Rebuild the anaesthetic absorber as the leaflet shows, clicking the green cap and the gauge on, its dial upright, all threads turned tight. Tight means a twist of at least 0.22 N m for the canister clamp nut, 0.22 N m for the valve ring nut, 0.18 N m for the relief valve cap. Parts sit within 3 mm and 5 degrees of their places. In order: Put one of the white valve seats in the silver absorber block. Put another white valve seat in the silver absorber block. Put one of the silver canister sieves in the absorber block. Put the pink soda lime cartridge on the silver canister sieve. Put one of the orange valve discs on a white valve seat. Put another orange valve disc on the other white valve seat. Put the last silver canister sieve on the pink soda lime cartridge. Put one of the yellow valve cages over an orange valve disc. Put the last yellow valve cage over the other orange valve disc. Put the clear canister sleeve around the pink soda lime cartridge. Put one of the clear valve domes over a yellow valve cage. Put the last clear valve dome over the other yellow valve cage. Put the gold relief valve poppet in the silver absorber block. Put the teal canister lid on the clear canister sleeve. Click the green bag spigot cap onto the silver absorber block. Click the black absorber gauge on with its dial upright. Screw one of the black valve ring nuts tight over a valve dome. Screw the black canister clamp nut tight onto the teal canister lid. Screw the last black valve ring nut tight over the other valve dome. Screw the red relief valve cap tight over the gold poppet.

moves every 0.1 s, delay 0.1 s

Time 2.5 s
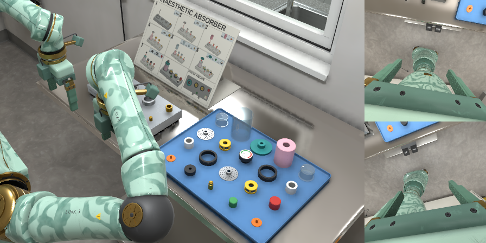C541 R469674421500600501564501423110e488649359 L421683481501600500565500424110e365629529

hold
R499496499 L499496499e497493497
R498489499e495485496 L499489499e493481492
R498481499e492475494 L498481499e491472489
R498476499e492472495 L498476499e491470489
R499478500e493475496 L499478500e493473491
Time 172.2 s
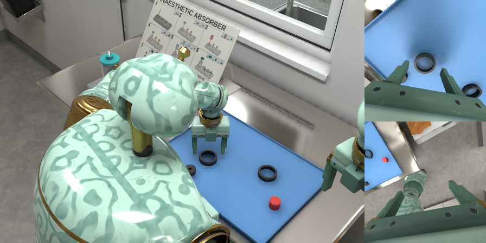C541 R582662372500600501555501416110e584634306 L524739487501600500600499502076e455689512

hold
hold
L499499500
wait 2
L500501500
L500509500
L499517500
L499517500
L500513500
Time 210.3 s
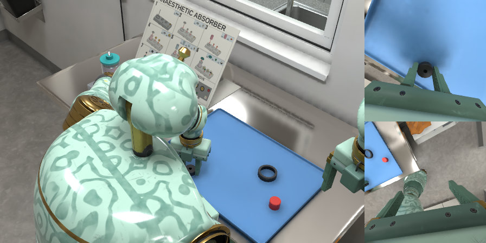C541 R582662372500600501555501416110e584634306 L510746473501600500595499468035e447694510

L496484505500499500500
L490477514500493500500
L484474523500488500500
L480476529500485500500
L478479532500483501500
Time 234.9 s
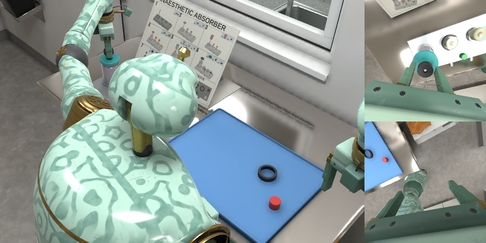C541 R582662372500600501555501416110e584634306 L437708580502600500543499410046e423671511

L500499499500445500500
L500499500500446500500
L500499500499446500500
L500500499499445499500
L499500499500446500500
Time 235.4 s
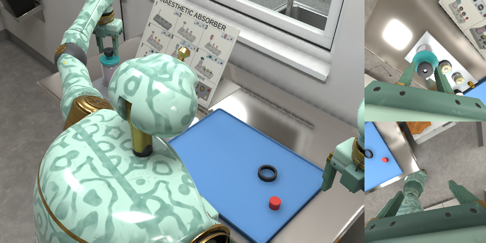C541 R582662372500600501555501416110e584634306 L438707580502600500600498492046e422669511

L499499500500446500500
L500499500500446499500
L500500499500446500500
L500500499500446500500
L500499500500446500500
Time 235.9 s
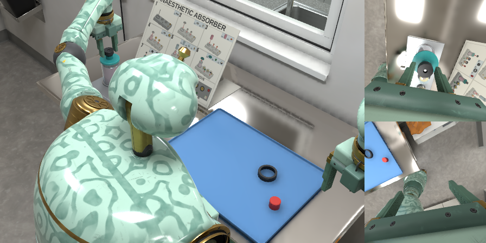C541 R582662372500600501555501416110e584634306 L437708580502600500557499582046e421668510

L500499500500445500500
L500500500500449500500
L499500500500469499500
L499499499500490499500
hold
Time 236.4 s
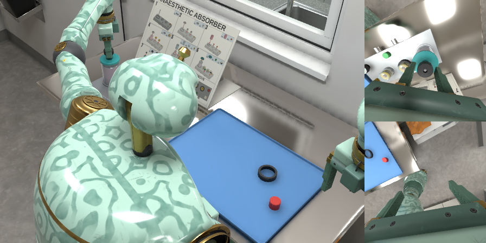C541 R582662372500600501555501416110e584634306 L437708580502600500481500598046e421668510

L500500500500500500477
hold
hold
hold
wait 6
L501500500500523500500
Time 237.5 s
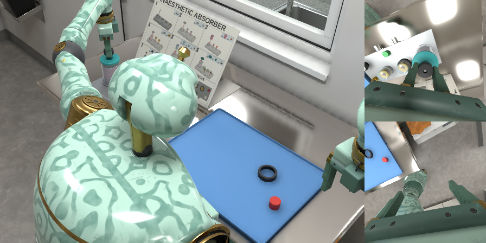C541 R582662372500600501555501416110e584634306 L437708580502600500481500598034e421668510

L501500500500547500500
L501500500501554500500
L501500499501554500500
L501500499501555500500
L501500499501555500500
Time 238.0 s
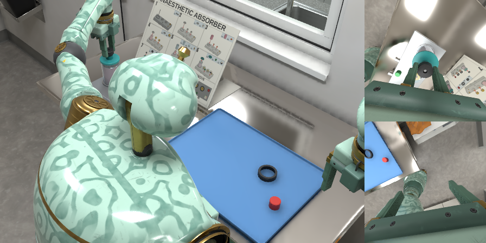C541 R582662372500600501555501416110e584634306 L437708580502600500562499579034e422669511

L501500499501555500500
L501500499501555500500
L501500499501555500500
L501500499500555500500
L500500499500555500500
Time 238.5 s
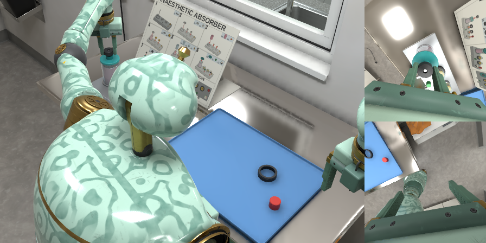C541 R582662372500600501555501416110e584634306 L437708580502600500599498486034e422670511

L500500499500555500500
L500500499500555500500
L500499499500555500500
L500499499500555500500
L500499499500554500500
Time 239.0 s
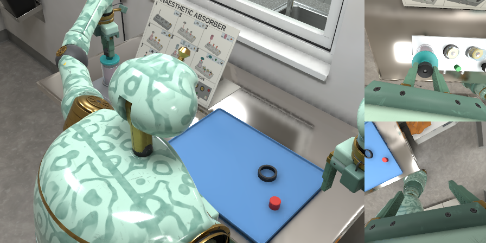C541 R582662372500600501555501416110e584634306 L437708580502600500537499407034e423671511

L500499500500554500500
L500499500500555500500
L500499500501555500500
L500499500501554500500
L500499500501554500500
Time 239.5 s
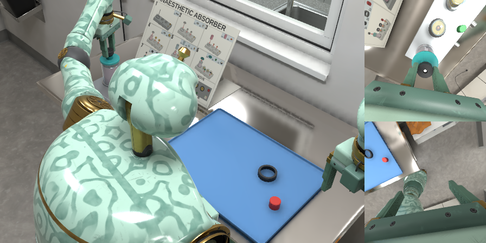C541 R582662372500600501555501416110e584634306 L437708580502600500439501421034e424673511

L500499500501554500500
L500499500501554500500
L501499500501555500500
L501499500501555500500
L501499500501554500500
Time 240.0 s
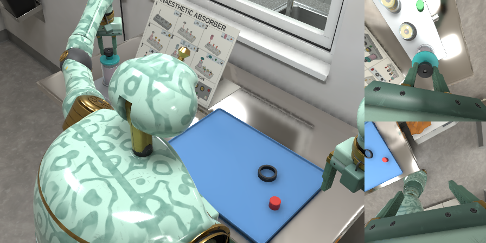C541 R582662372500600501555501416110e584634306 L437708580502600500401502513034e426675511

L501499500501554500500
L501499500500551500512
L501499500500531500500
L501499500501511499500
hold
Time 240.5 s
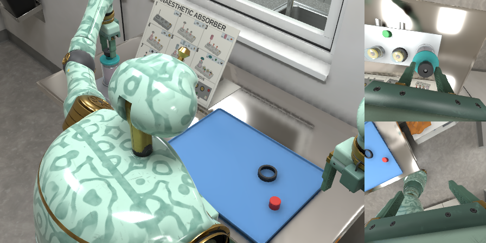C541 R582662372500600501555501416110e584634306 L438708580502600500440501580046e427676512

L499499500500496500500
L499499500499476500500
L500500500500456500500
L500500500500447500500
L499500499500446500500
